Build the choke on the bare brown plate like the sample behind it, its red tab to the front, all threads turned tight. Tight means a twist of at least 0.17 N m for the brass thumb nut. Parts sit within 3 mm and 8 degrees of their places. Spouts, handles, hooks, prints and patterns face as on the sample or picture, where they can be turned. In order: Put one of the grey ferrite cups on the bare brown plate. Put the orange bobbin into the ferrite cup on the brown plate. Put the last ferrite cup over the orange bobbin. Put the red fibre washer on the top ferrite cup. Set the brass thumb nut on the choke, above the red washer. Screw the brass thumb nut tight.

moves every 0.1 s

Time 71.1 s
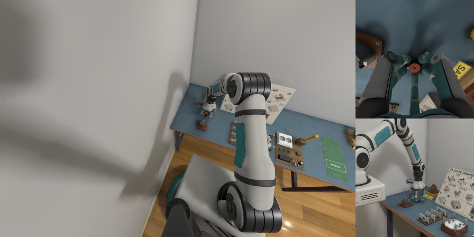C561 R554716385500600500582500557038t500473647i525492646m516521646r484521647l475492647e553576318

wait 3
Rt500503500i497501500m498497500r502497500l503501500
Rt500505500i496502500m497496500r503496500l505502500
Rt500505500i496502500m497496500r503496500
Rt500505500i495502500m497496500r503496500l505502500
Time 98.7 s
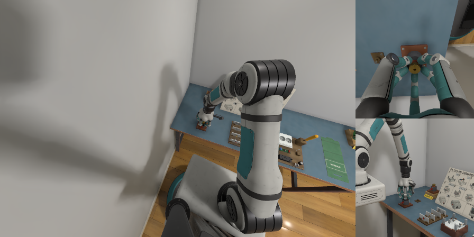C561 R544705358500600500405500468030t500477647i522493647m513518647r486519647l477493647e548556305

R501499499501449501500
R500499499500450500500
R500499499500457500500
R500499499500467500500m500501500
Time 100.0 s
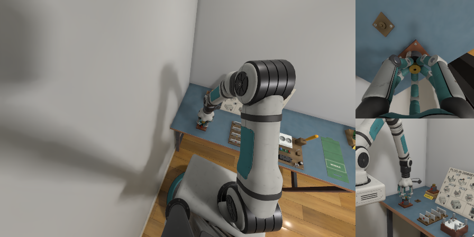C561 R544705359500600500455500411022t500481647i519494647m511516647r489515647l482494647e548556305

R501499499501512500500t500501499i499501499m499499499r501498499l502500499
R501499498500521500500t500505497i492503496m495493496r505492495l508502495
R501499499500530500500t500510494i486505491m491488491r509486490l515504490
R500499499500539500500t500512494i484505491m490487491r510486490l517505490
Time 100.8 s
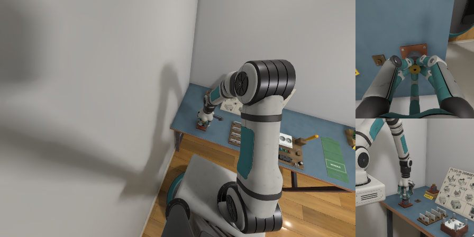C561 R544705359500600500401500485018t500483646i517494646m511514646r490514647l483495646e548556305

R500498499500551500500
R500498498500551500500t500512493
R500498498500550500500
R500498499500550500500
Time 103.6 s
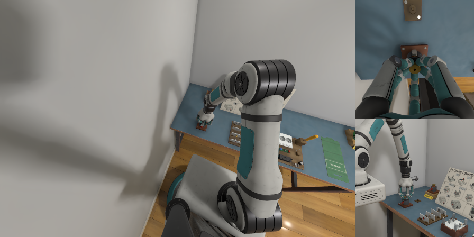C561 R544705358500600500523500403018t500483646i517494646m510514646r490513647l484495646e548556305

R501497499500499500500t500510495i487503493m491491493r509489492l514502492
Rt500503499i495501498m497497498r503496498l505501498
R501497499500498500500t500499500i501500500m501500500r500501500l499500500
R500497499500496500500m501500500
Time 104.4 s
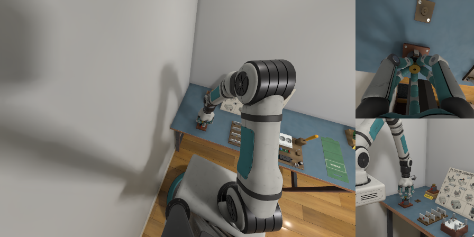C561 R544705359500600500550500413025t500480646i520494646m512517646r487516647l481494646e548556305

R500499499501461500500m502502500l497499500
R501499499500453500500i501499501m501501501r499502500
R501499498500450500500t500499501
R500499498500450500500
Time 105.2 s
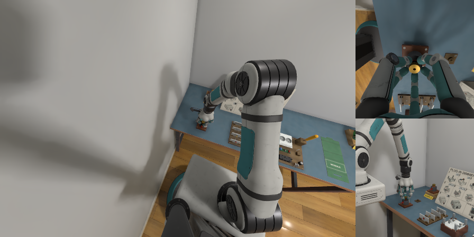C561 R544705359500600500591500542030t500477647i522492646m513519647r486519646l478493646e548555304

R501499498500450500500
R500499499500450500500
R500499499500450500500
R500499499500449500500
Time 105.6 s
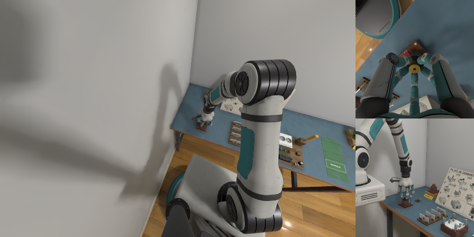C561 R544705359500600500536500593031t500477647i522492646m513519647r486519646l478493646e548556304

R501499499500449500500
R501499499500450500500
R500499498500450500500
R500498498500450500500
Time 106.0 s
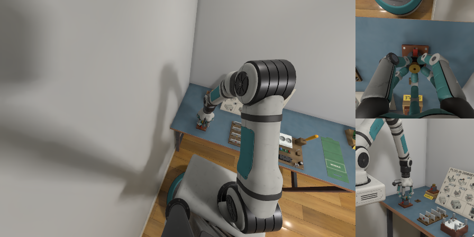C561 R544705358500600500460500592031t500477647i522492646m513519647r486519646l478493646e548556304

R500498499500450501500
R501499499500449501500
R501499499501449500500
R500499499501450500500
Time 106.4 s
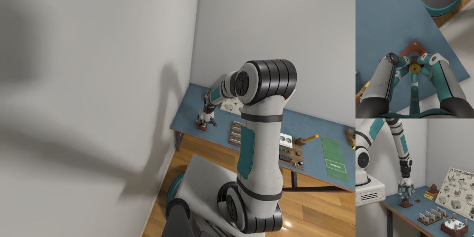C561 R544704359500600500407500538031t500477647i522492646m513519647r486519646l478493646e548555304

R500499498500450500500
R501499498500450500500
R501499499500450500500
R500499499500449500500
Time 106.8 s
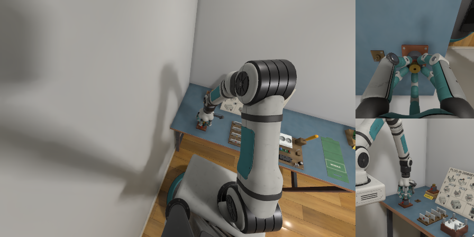C561 R544705359500600500407500462031t500477647i522492646m513519647r486519646l478493646e548555304

R500499499500449500500
R501498499501451500500
R501498499501460500500
R500499498500471500500
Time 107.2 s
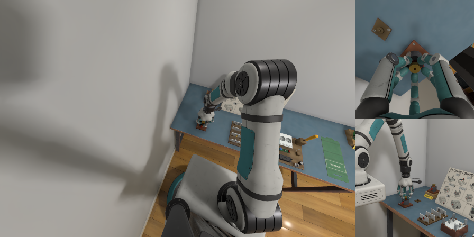C561 R544704359500600500446500416031t500477647i522492646m513519647r486519646l478493646e548555304

R500499498500484500500
hold
R501499499500499501500
hold
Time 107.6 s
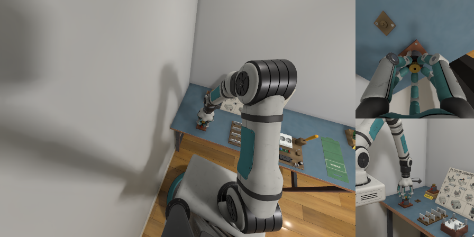C561 R544704359499600500459500409031t500477647i522492646m513519647r486519646l478493646e548555304

hold
R500499499500501500500t500502500i499501500m499498500r501499500l501500500
Rt500505500i496502500m498496500r503496500l504501500
R500499498500502500500t500505500i496502500m497496500
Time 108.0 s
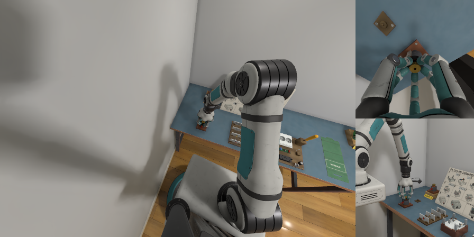C561 R544704359499600500458500409025t500480647i520494647m512517647r488517647l480494646e548555304

R501499498500504500500t500505500i495502500m497496500r503496500l504501500
R501499499500508500500i497501500m497496500r503496500l504501500
R500499499500513500500t500500499i500500499m500499500r501500500l505501500
R500499499500521500500t500505497i493502496m496494496r504494496l506502497
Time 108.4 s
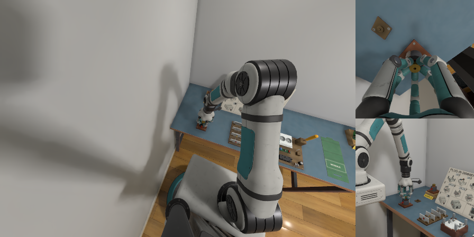C561 R544704359499600500447500415021t500482647i519494647m511515648r489515648l482494647e548555304

R501499499500529499500t500510495i486505492m491489492r508489492l512504493
R501499499500539499500t500514493i480507489m488485489r510484489l517505489
R500499499501547500500i482507489m488485489
R500498498501550500500l516503490
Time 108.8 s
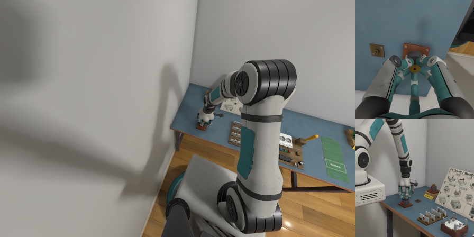C561 R544705359500600500406500466018t500483646i517494646m510514646r489514646l484495646e548555304

R500498499500551500500i483507490r511486490
R500498499500551500500
R501498499500550500500
R500498499500550500500
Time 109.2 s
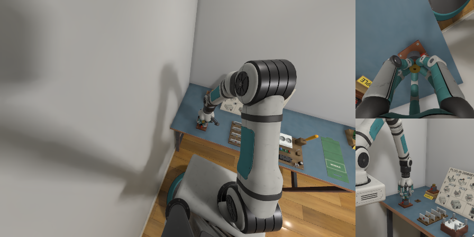C561 R544705358500600500409500541018t500483646i517494646m510514646r490514646l484495646e548555304

R500498499500551500500
R500498499500551500500
R500498499500550500500
R500498499500550500500
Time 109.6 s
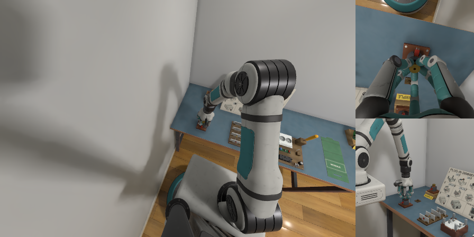C561 R544705358500600500464500593018t500483646i517494646m510514646r489513646l483495646e548556304

R500498499500550500500
R501498499501551500500
R501498499501551500500
R500498499500550500500
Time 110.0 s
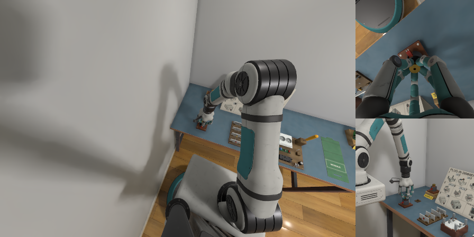C561 R544705359500600500540500592018t500483646i517494646m510514646r489513646l483495646e548555304

R500498499500550500500
R500498499500551500500
R500498499500551500500i483506490r512487490l517503490
R501498499500550500500
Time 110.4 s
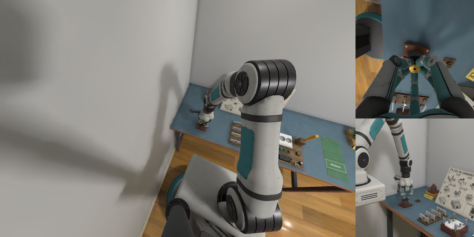C561 R544705358500600500593500538018t500483646i517494646m510514646r489514646l483495646e548556304

R501498499500550500500
R500498499500550500500
R500498499500550500500
R500498499500551500500
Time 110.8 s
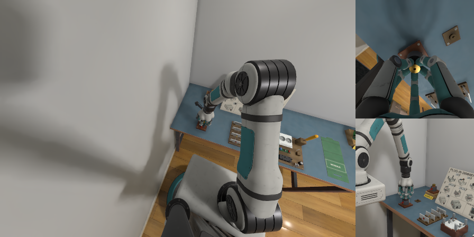C561 R544705359500600500593500463018t500483646i517494646m510514646r489514646l483495646e548556304

R501498499500551500500
R501498499500550499500
R500498499500549499500
R500498499501541500500
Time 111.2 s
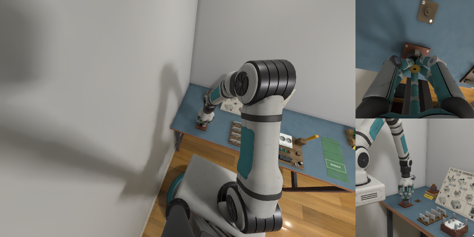C561 R544705359500600500543500410018t500483646i517494646m510514646r490514646l484495646e548556304

R501498499501530500500
R501498499500516500500
hold
hold
Rt500509495i488505493m491489492r509490492l514502492
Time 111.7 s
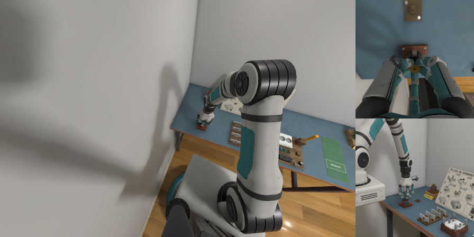C561 R544705359500600500524500403018t500483646i517494646m510514646r489514646l483495646e548556304

R500498499500499500500t500503499i496502498m497496498r503497498l505501498
R500498499500498500500t500499500i501500500m501500500r500501500l499500500
R501498499500496500500
R501498499500492500500t500499500m500500499r500500499
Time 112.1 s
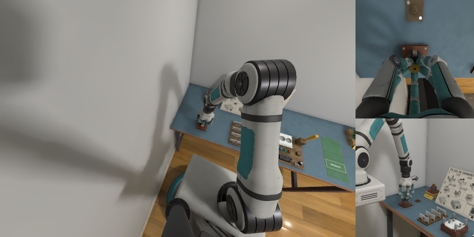C561 R544705359500600500528500404022t500482647i519494647m511515647r488515647l481495647e548556304

R500498498500487500500i500499499m500500499r500500499l500500499
R500499498500479500500t500497499i503499499m502502499r499502499l498499499
R501499498500471500500t500496500i504498500m502503500r499503500l497499500
R501499499500461501500i503499500
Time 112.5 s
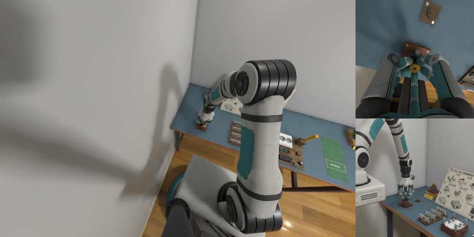C561 R544704359500600500562500421028t500478646i521493646m513518646r487517646l480494646e548555304

R500499499500452501500
R500499499501449500500m501501500
R500499498501449500500i500500501l499499500
R501499498500449500500
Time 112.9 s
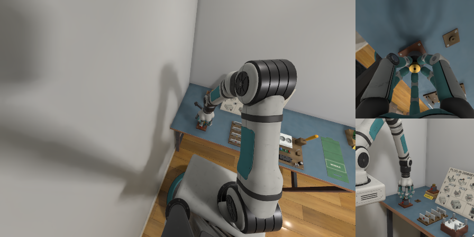C561 R544704359500600500599500487030t500477647i522493646m513519646r487518646l479493646e548555304

R501499499500448500500
R501499499500448500500t500499500
R500499499500449500500
R500499499500449500500
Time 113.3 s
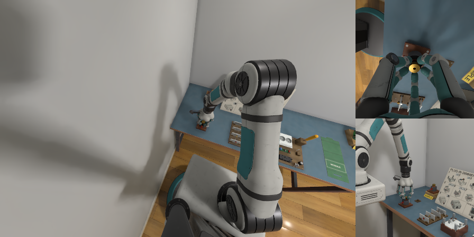C561 R544704359500600500579500561030t500477647i522493647m514519646r487518646l478493646e548555304

R500499499500448500500
R501499498500448500500
R501499498500449500500
R501499499500449501500
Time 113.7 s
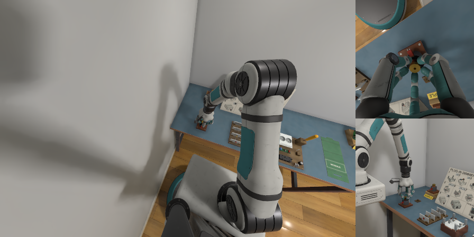C561 R544704359500600500512500599031t500476647i522493647m514519646r487518646l478493646e548555304

R500499499500449500500
R500499499500448500500
R500499499500448500500
R501499499500449500500
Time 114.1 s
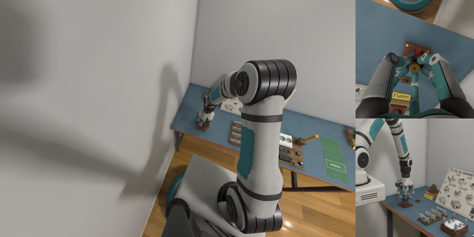C561 R544705359500600500438500578031t500476647i522493647m514519646r487518646l478493646e548555304

R501499498500449500500
R500499498500449500500
R500498499500448500500
R500498499500448500500
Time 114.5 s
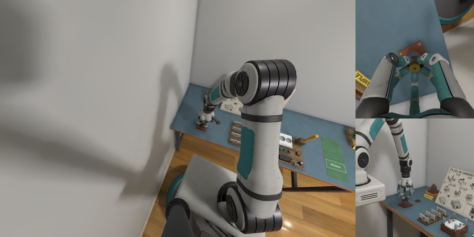C561 R544704359500600500401500511031t500476647i522493647m514519646r487518646l478493646e548555304

R501499499500449500500
R501499499500449501500
R500499499500448501500
R500499498501449500500
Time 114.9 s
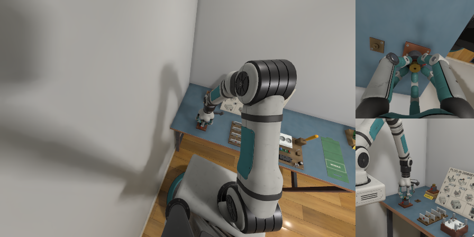C561 R544704359500600500422500437031t500476647i522493647m514519646r487518646l478493646e548555304

R501499498501457500500
R501499499500468500500
R500499499500481500500
hold
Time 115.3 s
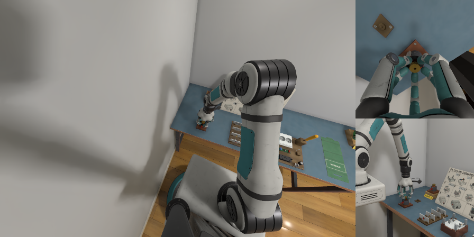C561 R544704359500600500454500411031t500476647i522493647m514519646r487518646l478493646e548555304

hold
Rt500501500i499501500
R501499499500501500500t500505500i495502500m498497501r502497501l503501501
R501499499500502500500t500505500l504501501
R501499499500504500500t500505500i495502500m497496500r503496500l504501500
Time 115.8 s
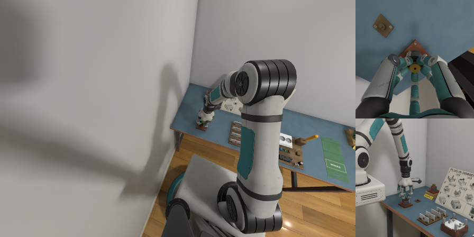C561 R544704359500600500453500412027t500479647i520494647m513518647r487517647l479493647e548555304

R500499499500508500500t500505499i499500499m496495499r504495499l506502499
R500499498500513500500t500505499m496495499r501499499l506502499
R500499498500521500500t500502499i495502498m498497498r502496498l503501499
R501499498500530500500t500507496i488505494m494492494r506491494l509503494
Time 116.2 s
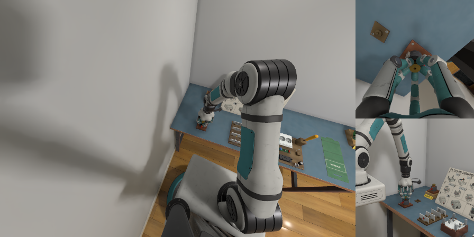C561 R544704359500600500435500424021t500482647i519493647m511515648r489515647l483494647e548555304

R501499499500540500500t500510494i484506492m491489492r509488492l513504492
R500499499500547500500t500511494i484506491m490488491r510487491l515504491
R500499499501550500500t500511494i483506491m490487491r510486491l516504491
R500498499501551500500t500512493i481507489m489485490r511485490l517504490
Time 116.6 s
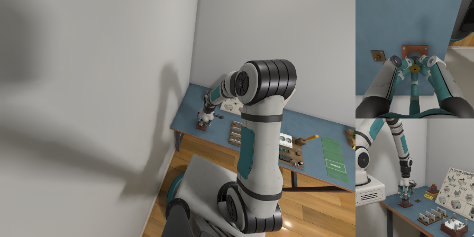C561 R544705359500600500402500481019t500483646i517494647m510514646r489514646l483495646e548555304

R500498499500552500500
R500498499500552500500i482507489m489486490
R500498499500552500500r512486490
R500498499500551500500
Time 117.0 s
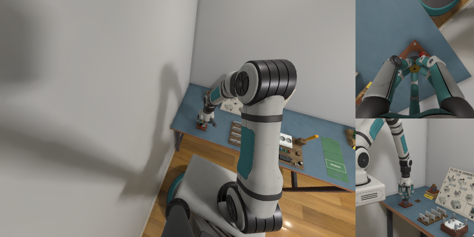C561 R544705358500600500418500557018t500483646i516494647m510514646r489514646l483495646e548555304

R500498499500551500500
R500498499500552500500
R500498499500552500500
R501498499500551500500
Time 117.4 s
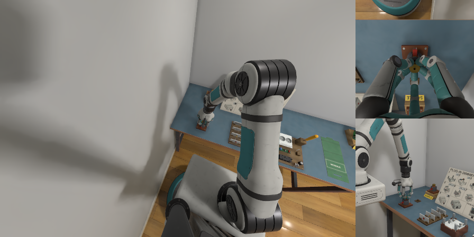C561 R544705358500600500483500598018t500483646i516494647m510514646r489514646l483495646e548555304

R501498499500551500500l518503490
R500498499500552500500
R500498499500552500500
R501498499500551500500
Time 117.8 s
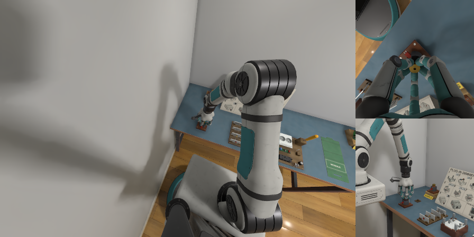C561 R544705358500600500558500582018t500483646i516494647m510514646r489514646l483494646e548556304

R501498499500551500500
R501498499500552500500
R501498499500552499500
R500498499500551499500
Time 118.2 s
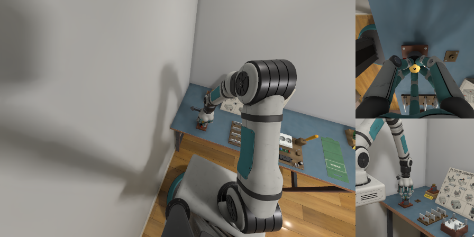C561 R544705359500600500597501526018t500483646i516494647m510514646r489514646l483494646e548556304

R500498499500551500500
R501498499500552500500
R501498499500552500500
R500498499501551500500
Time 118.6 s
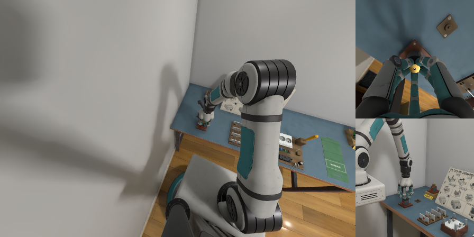C561 R544705359500600500581500442018t500483646i516494647m510514646r489514647l483494646e548556304

R500498499500551500500
R500498499500543500500
R501498499500533500500
R500498499500519500500t500511494i484507491m491487491r512488491l517502491
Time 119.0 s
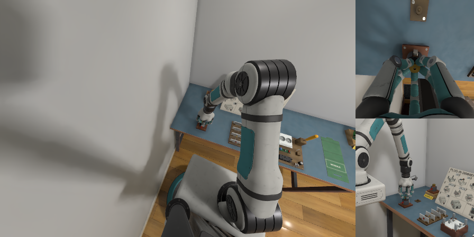C561 R544705359500600500529500404018t500483646i516494647m510514646r489514647l483494646e548556304

Rt500509495i488506493m493490493r510491493l513501493
R500498499500501500500i486506492m492489493l514501492
Ri487506493m492490493l513501493
Rt500507496i489505494m493491494r508492494l511501494
Rt500503499i495502498m497496498r503497498l505500498
R501498498500499500500t500499500i500499500m501500500r499500500l499500500
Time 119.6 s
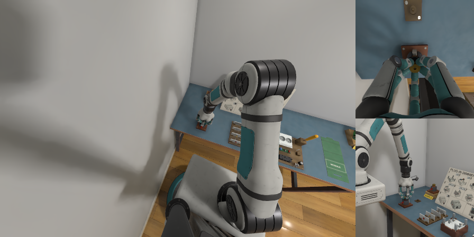C561 R544705359500600500524500403020t500483646i517494647m511514647r489515647l483494646e548556304

R501498498500498500500
R500499499500497500500i501500500m500501500r500501500
R500499499501493500500t500500499m500501499l500500499
R501499498501488500500t500498499i502500499m501502499r499502499l498499499
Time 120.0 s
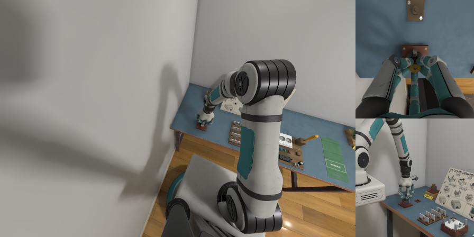C561 R544705359500600500530500404023t500482646i519494647m511516647r488516647l482494646e548555304

R501499498500480500500t500496500i504499499m503503499r498503499l496498500
R501499499500472500500l497499500
R500499499500463500500
R500499498500454500500t500499500
